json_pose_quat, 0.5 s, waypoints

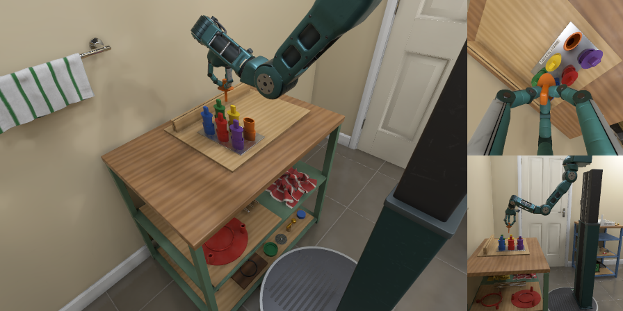R 590 -75 238, 16 -14 -98, -22 96 -17, 11, tips 0 -14 151, 12 7 151, -12 7 150. Base. Camera -127 530 679, 58 -50 -65, -69 -72 -6
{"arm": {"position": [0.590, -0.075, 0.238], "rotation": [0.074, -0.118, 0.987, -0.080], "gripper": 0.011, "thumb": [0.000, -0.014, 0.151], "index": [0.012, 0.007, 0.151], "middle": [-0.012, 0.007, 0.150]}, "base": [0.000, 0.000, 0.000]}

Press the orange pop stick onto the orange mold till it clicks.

{"arm": {"position": [0.506, -0.089, 0.209], "rotation": [0.047, 0.073, 0.993, -0.086], "gripper": 0.000, "thumb": [0.001, -0.006, 0.147], "index": [0.003, 0.001, 0.146], "middle": [-0.003, 0.002, 0.146]}}
